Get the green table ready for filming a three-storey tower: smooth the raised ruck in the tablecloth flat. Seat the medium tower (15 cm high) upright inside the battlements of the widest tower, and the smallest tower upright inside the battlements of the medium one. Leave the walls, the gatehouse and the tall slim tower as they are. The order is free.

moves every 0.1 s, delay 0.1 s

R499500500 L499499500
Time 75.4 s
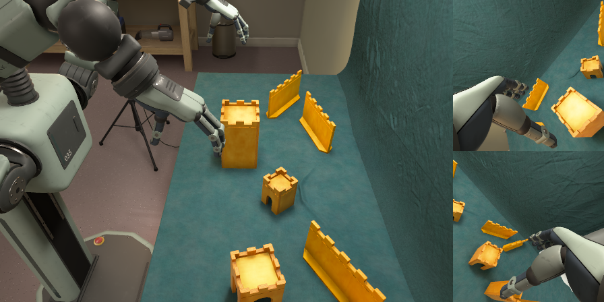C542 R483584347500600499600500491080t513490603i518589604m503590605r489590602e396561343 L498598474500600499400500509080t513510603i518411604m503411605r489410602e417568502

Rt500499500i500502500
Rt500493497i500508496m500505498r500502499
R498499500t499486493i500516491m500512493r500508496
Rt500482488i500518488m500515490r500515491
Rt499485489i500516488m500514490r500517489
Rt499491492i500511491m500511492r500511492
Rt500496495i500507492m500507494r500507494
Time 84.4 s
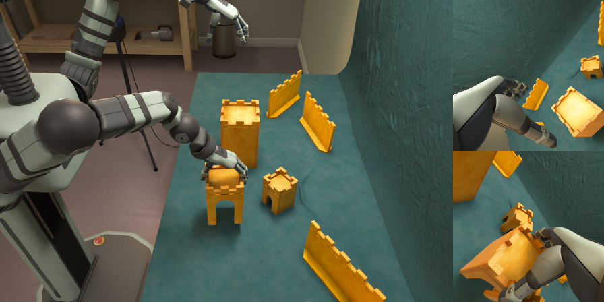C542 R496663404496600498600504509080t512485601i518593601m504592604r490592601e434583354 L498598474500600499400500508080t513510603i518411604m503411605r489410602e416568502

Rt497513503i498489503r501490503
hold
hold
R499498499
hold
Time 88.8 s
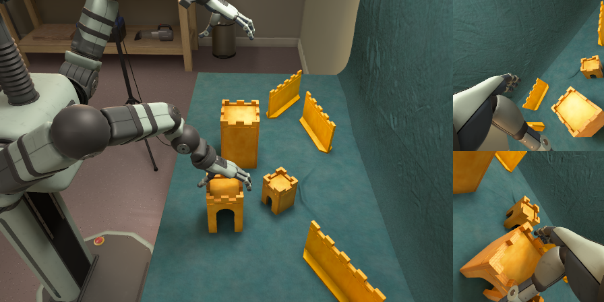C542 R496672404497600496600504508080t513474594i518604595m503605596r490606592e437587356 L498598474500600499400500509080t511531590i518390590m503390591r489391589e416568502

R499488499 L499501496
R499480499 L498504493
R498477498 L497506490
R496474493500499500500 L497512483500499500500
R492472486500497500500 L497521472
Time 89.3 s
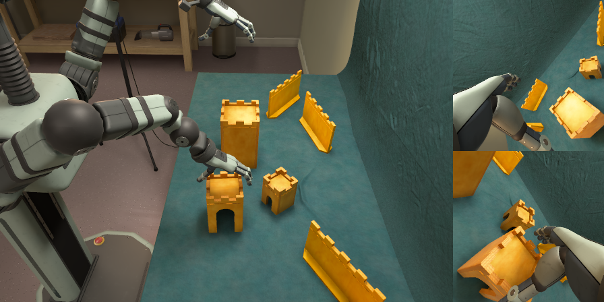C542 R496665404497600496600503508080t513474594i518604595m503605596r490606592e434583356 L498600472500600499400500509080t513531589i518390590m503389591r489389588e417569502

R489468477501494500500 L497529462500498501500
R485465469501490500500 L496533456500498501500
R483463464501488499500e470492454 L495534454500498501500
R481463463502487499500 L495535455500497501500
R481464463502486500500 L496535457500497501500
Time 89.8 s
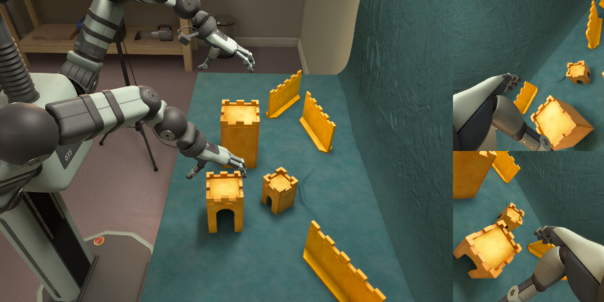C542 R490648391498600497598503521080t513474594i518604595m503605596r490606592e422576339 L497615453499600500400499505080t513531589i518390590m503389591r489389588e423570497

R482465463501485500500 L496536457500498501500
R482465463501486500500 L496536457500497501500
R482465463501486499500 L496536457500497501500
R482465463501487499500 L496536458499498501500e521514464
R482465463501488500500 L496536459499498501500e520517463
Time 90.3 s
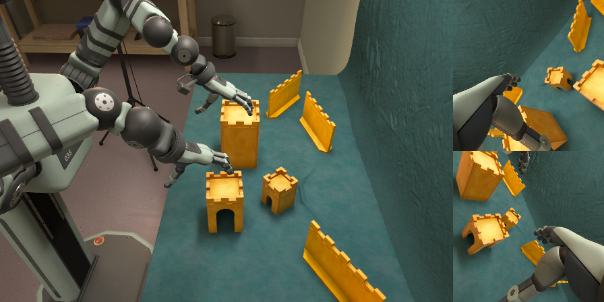C542 R481630371500600499589501545080t513474594i518604595m503605596r490606592e404577319 L496634430497600500400497499080t513531589i518390590m503389591r489389588e433572481

R483467465500491500500e481505487 L497537460500498501500e518518460
R485470469500494500500e488506489 L497537460500498501500
R487477475e495505493 L496536463
R491484483e498503497 L497534467
R494490492 L497529475
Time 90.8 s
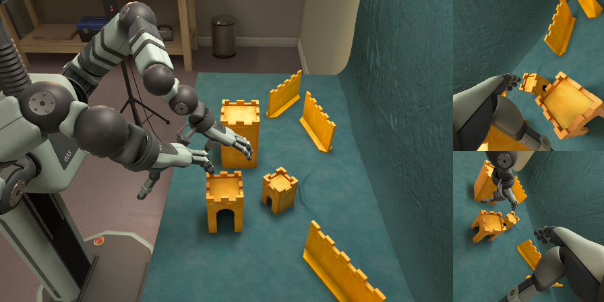C542 R474614353500600501582500557080t513474594i518604595m503605596r490606592e394581311 L495654408494600500400494496080t513531589i518390590m503389591r489389588e442582461

R497494498 L498522485
L498513494
L499505499
hold
R499500501
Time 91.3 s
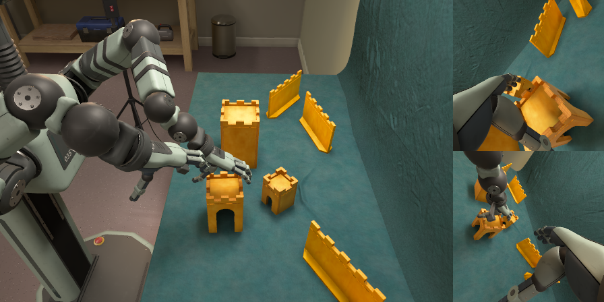C542 R472611350500600500582500557080t513474594i518604595m503605596r490606592e393581311 L495664400495600500400495496080t513531589i518390590m503389591r489389588e444588452

hold
hold
hold
R499500503 L498498503
hold
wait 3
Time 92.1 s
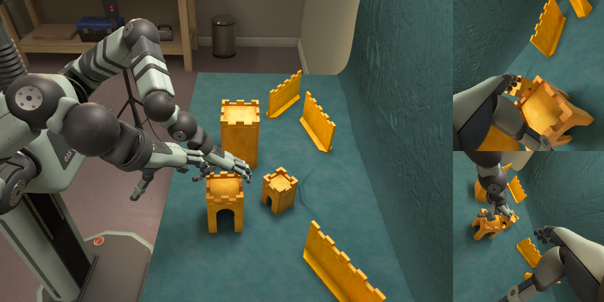C542 R472612350500600500582500557080t513474594i518604595m503605596r490606592e393581311 L495664400495600500400495496080t513531589i518390590m503389591r489389588e444587453

L502504502t500497503i500505504m500504503r500504503
L504509503t500496504i500506504m500505504r500505504
L504512503t500496504i500506505r500505504
L502513501t500497503i500505504m500504504r500505504
L500512501m500504504r500504503
L499511501t500498501
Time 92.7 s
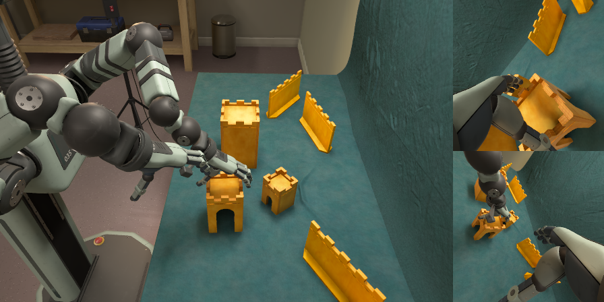C542 R473612350500600500582500557080t513474594i518604595m503605596r490606592e393581311 L496668401495600500400495496080t513527593i518396595m503394595r489394592e446590452

Lt500498501
L499501501t500499500i500502501m500502500
Lt500493504i500505502m500504501
Lt500499501i500500499m500501500
Lt500498501i500502501m500501500r500503502
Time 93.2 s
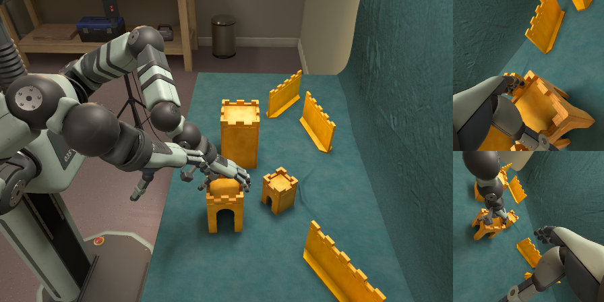C542 R472612350500600500582500557080t513474594i518604595m503605596r490606592e393581311 L496671401495600500400495496080t513524595i518400597m503399598r489397594e447592452

Lt500493503i500505502m500502501r500507505
Lt500484507i500511505m500506502r500507505
Lt501480507i500513505m500507503r500506504
Lt501482506i499511504m500506502
Lt501483505i499511504m500505502r500503501
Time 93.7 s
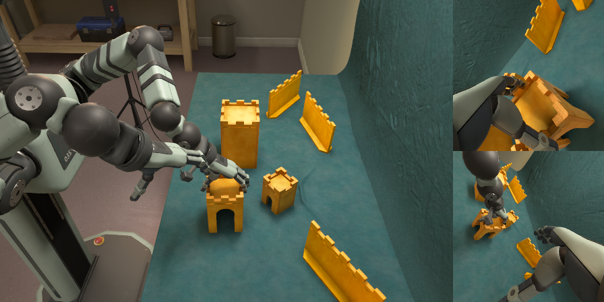C542 R472612350500600500582500557080t513474594i518604595m503605596r490606592e393581311 L496671401495600500400495496080t512516599i518405600m503404600r490404599e447592452

Lt501484505i499513505m500505502r500503501
Lt500484504i499514505m500506502r500505502
Lt499482504i499515505m500506502r500504501
hold
hold
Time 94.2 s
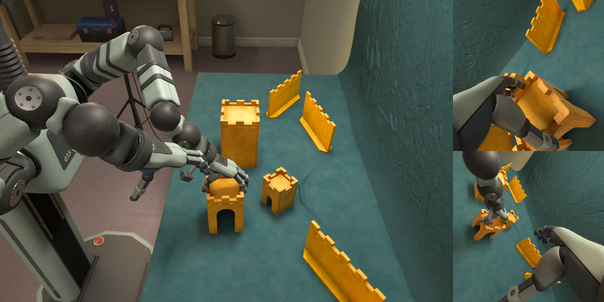C542 R472612350500600500582500557080t513474594i518604595m503605596r490606592e393581311 L496671401495600500400495496080t514514601i518406601m503407601r489407600e447591452

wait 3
Lt498483503r501502501
hold
L499501501
Lt497485503m501506501r501504502
L499500501
L499496501r501505502
L499489501r501506502
L500479501
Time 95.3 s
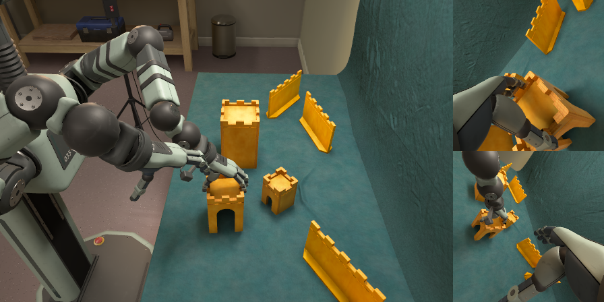C542 R472612350500600500582500557080t513474594i518604595m503605596r490606592e393581311 L496671401495600500400495496080t513513601i518406601m503406602r490407601e446591452

R498498502 L499471501
L499468501
L499470501
L499476501r501507502
L499484501
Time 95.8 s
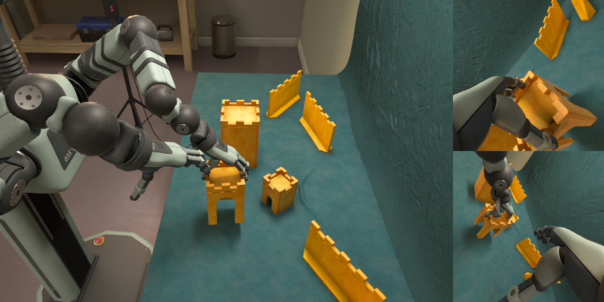C542 R472611351500600500582500557080t513474594i518604595m503605596r490606592e393581311 L496658401495600500400495496080t513513601i518406601m503406602r490407601e442585453

L499491501
hold
hold
Lt497486503m501506502
L499498502
L500491505
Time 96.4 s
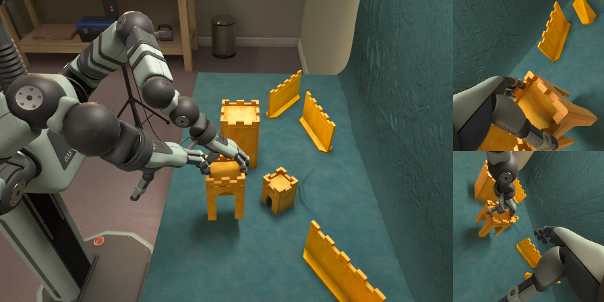C542 R473612350500600500582500557080t513474594i518604595m503605596r490606592e393581311 L496654401494600500400494496080t513513601i518406601m503406602r490407601e441583453

L501481509
L502470517
L504463526
L505458533501501499500e492485525
L506456538
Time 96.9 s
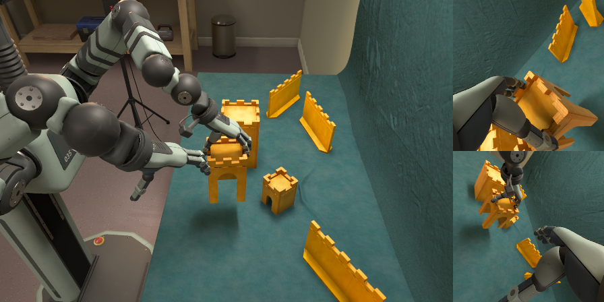C542 R473612350500600500582500557080t513474594i518604595m503605596r490606592e393581311 L498641409495600500400495496080t513514601i518406601m504407602r490408601e438578459

L507457541501502500500
L508458543501503500500
L508461544502503500500
L508464546502503499500
L508468549501503499500
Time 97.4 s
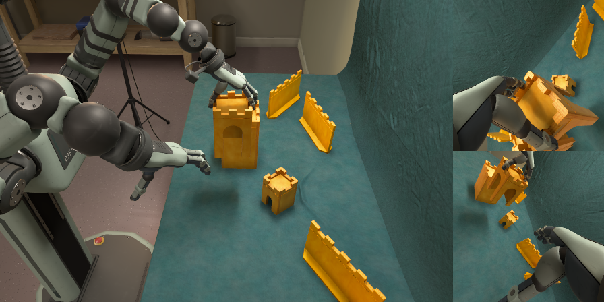C542 R473612351500600500582500557080t513474594i518604595m503605596r490606592e393581311 L502620431495600502400495501080t513514601i518406601m504407602r490408601e432570474

L508472551501503499500
L509480554502503500500t497486503r500507502
L509489555502503500500
L508501551e500509531
L507510544500501499500e502512530
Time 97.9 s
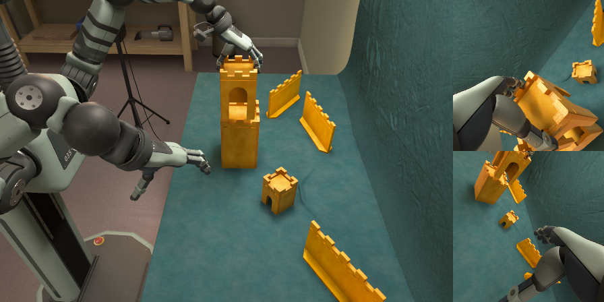C542 R473612351500600500582500557080t513474594i518604595m503605596r490606592e393581311 L506610458496600504400496506080t513514601i518406601m504407602r489408601e426568487

L504514532
L502512519
L500506508
hold
Lt498487503r501508502
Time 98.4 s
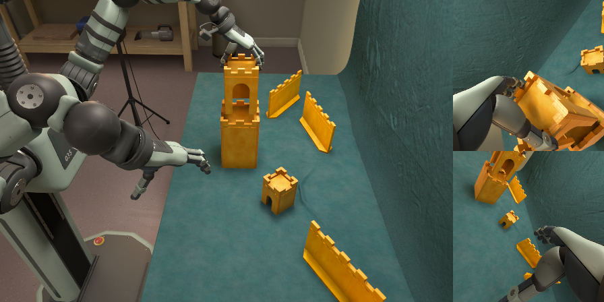C542 R473612351500600500582500557080t513474594i518604595m503605596r490606592e393581311 L508616470496600504400496507080t513514601i518406601m504407602r489408601e426573499

hold
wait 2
L498498500
L498498499
hold
hold
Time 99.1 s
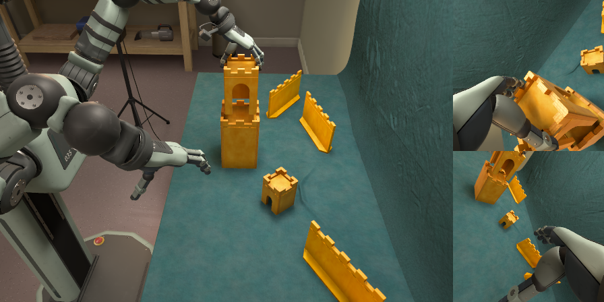C542 R473612351500600500582500557080t513474594i518604595m503605596r490606592e393581311 L508616470496600504400496507080t513514601i518406601m504407603r490408601e426573499

hold
L498504500501501500500
L498510500501501501500
L498511501
L499509501
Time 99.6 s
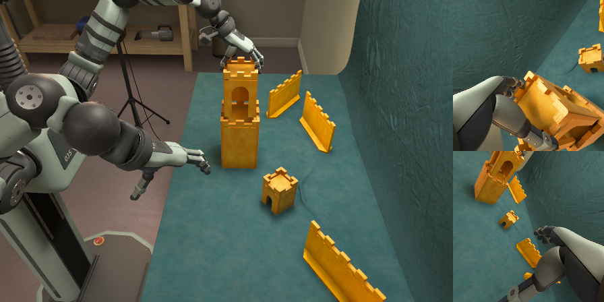C542 R473612351500600500582500557080t513474594i518604595m503605596r490606592e393581311 L508619470495600505400495508080t513514601i518406601m504407603r490408601e427573499

L499509500
L498510500
L498509500
L499507500
L499504500
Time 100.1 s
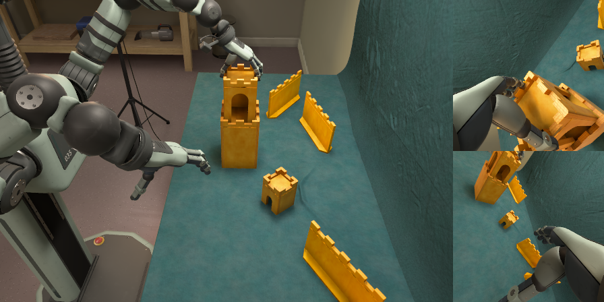C542 R473612351500600500582500557080t513474594i518604595m503605596r490606592e393581311 L508625470495600505400495508080t513514601i518406601m504407603r490408601e427575501

hold
hold
L499500501
L499501501t498489503i499511504m500504501r500507502
Lt499497501i500504501m500501500r500502501
Lt500501500i500499500m500499500r500499500
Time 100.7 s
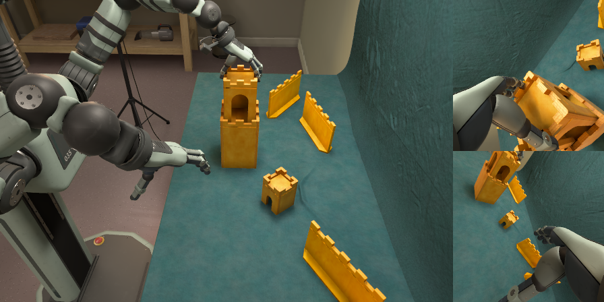C542 R472612351500600500582500557080t513474594i518604595m503605596r490606592e393581311 L508625470496600505400495508080t513514601i518406601m503407603r489408601e428576502

hold
Lt500500499i500500499m500499499r500499499
Lt500500499i500500499m500499499
Lt498502498i500498498m501497497r501497498
Lt500507496i500492495m500493496r501492495
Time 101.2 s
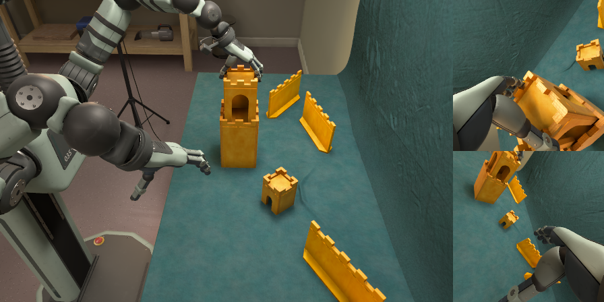C542 R473612351500600500582500557080t513474594i518604595m503605596r490606592e393581311 L508625470496600506400495508080t514517600i518404600m503405602r489406601e428576502

L499499500t500511493i500491495m500492495r500491494
Lt499507495i500494496m500493496r500493495
Lt500503497i500498499r500495496
hold
hold
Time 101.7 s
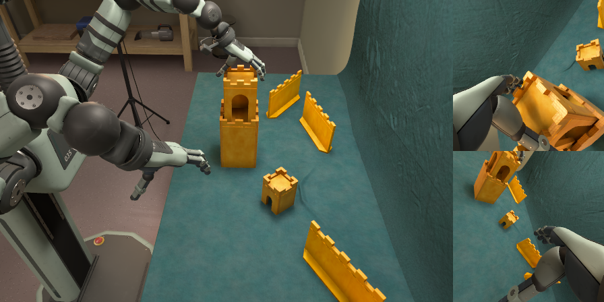C542 R473612351500600500582500557080t513474594i518604595m503605596r490606592e393581311 L508626470496600506400495508080t512526594i518396595m503396596r490397594e428576502

hold
L499491501t500499501i500505503m500503502r500504503
L499482500t500497502i500506504m500505503r500505504
L500474499t500497502m500505503r500505504
L501473496t500497503m500504503
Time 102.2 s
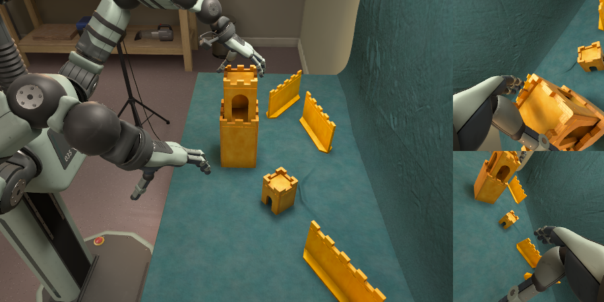C542 R473612351500600500582500557080t513474594i518604595m503605596r490606592e393581311 L508621470495600505400495508080t513524595i518400598m504399598r490399596e427574500

L506481487499498499500m500502502
L511492477499496499500t500498502
L517507466498492499500t500498501i500501501
L521517459496488499500t500493502i500505502m500503501
L522525458495485498500t500499500i500500499m500499500
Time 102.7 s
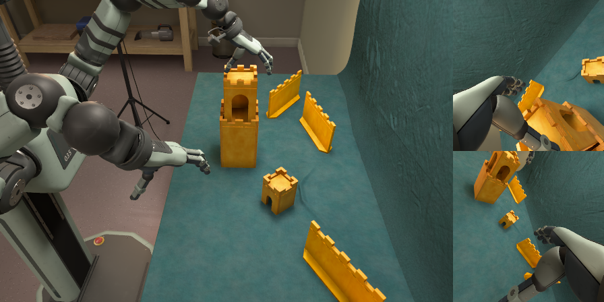C542 R472612351500600500582500557080t513474594i518604595m503605596r490606592e393581311 L514617458496600503400496499080t513520598i518402599m504402600r490400597e431572488

L520529459495484498500i500499499m500499500
L518532462494483498500
L518533464494483497500
L517536466495483497500
L516538467495483498500
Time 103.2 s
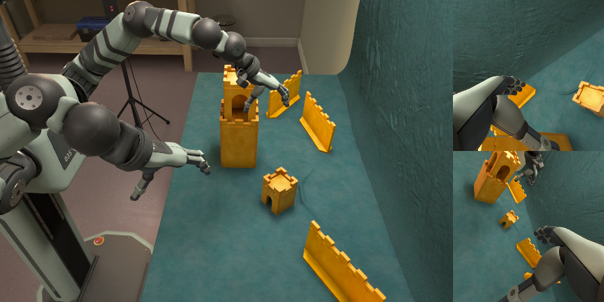C542 R472612351500600500582500557080t513474594i518604595m503605596r490606592e393581311 L526633437500600492405498469080t513519598i518402599m504401600r490400597e443582467

L515541469495484498500
L514544471495485498500
L512547475495487498500
L510548478496490498500e501554459
L507546483e500543474
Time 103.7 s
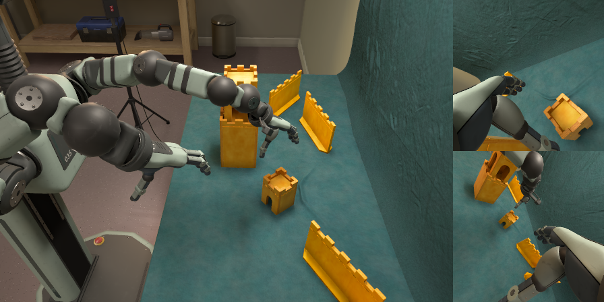C542 R473612350500600500582500557080t513474594i518604595m503605596r490606592e393581311 L535656421506599485417496445080t513519598i518402599m504401600r490400597e449604443

L503541488499498499500e500529487
L500531496e501520495
L499522500
L499510502
L498503502
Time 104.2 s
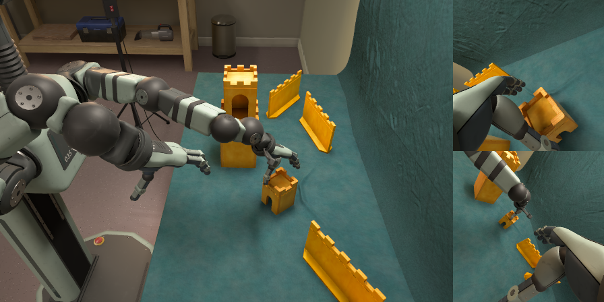C542 R472612351500600500582500557080t513474594i518604595m503605596r490606592e393581311 L537674416507598484419496442080t513519598i518402599m504401600r490400597e449618436

hold
hold
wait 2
L498499503
L497499504
hold
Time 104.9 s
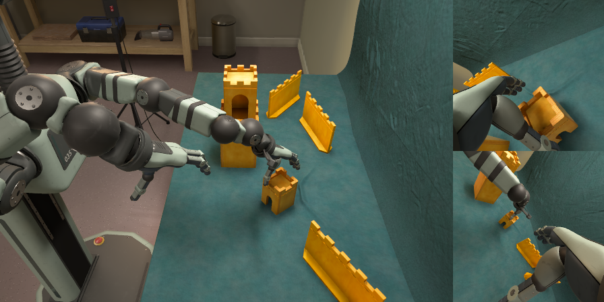C542 R473612350500600500582500557080t513474594i518604595m503605596r490606592e393581311 L537674417507598484419497442080t513519598i518402599m504401600r490400597e450619436

hold
L498499502
hold
L498503502t500497502i500503502m500504503r500505503
L499509503t500496503i500504503m500506503r500507504
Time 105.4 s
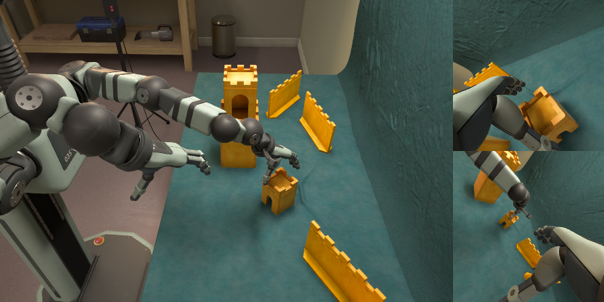C542 R473612350500600500582500557080t513474594i518604595m503605596r490606592e393581311 L537674417507598484419497442080t513519598i518402599m504401600r490401597e450618436

L499514503i500504503m500506503
L499516502i500505503m500506502r500505503
L498516502t500496502i500505503m500504502
L498514502t500494502i500503501m500501500
L497509502t500486504i500506502m500502500
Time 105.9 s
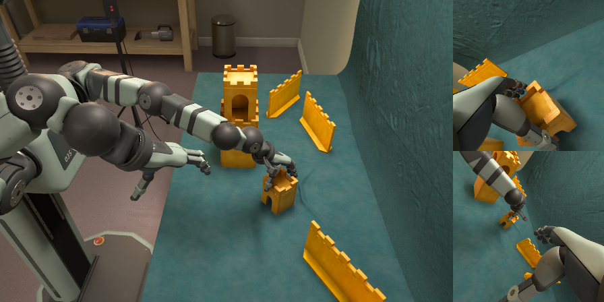C542 R473612350500600500582500557080t513474594i518604595m503605596r490606592e393581311 L538682417507598484419496442080t513514602i518408603m504409605r490409602e450622436

Lt500498501i500501501m500500501
L498500502
Lm500500501
hold
Lt500498501i500503501m500504500r500504500
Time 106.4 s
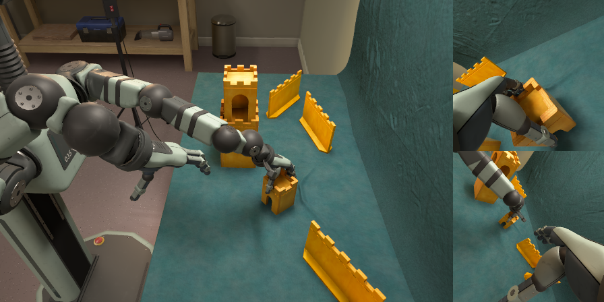C542 R473612350500600500582500557080t513474594i518604595m503605596r490606592e393581311 L538684417507598484419497442080t513511603i518410604m504410605r490409602e450624436

Lt500496502i500504502m500506500r500506500
hold
Lt500497501i500503501m500505500r499504500
Lt500496501i500499500m500505500r499504500
Lt500501500m500505500r500504500
Lm500505500r500504500
